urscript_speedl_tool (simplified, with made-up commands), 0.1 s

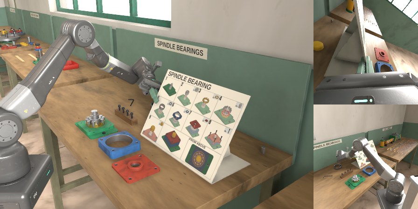R -4 432 1144, 30 43 -85, -71 -50 -50, 3. Base. Camera 576, -1 37 93, 100 2 0

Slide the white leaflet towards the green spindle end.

speedl(in_tool([-0.080, 0.041, -0.114, 0.00, 0.00, 0.00]), a=5)
rq_move(255)
set_base([0.000, 0.000, 0.00])
